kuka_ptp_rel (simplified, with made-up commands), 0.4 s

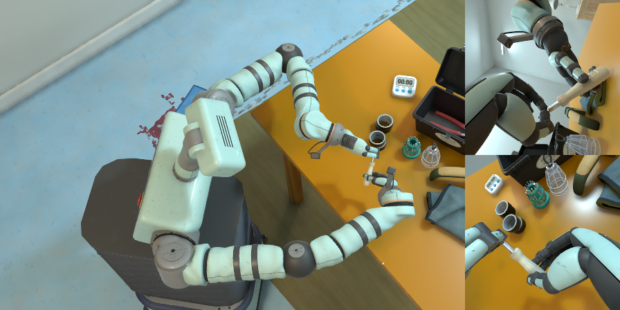R joints 115 21 -84 41 -63 85 -164, 598 125 849, -77 51 -39, 61 40 -69, 9, tips 12 25 104, 19 46 105, 5 47 105. L joints 65 69 -37 134 36 -80 65, 608 176 888, 71 17 -69, -65 52 -55, 0, tips 14 -33 91, 16 -43 92, 6 -37 54. Torso joints 79. Camera 590 -672 2479, -21 44 -87, 97 18 -14

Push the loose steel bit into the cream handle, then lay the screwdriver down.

R: PTP_REL {A1 0.04, A2 -0.04, A3 -0.01, A4 0.02, A5 -0.02, A6 -0.03, A7 0.07}
R: GRIP(0.0)
L: PTP_REL {A1 0.08, A2 0.06, A3 0.01, A4 -0.08, A5 0.40, A6 -0.27, A7 -0.05}
L: SET_thumb({thumb_x 0.1, thumb_y -1.9, thumb_z -1.8})
L: SET_index({index_x 0.4, index_y 1.8, index_z -1.9})
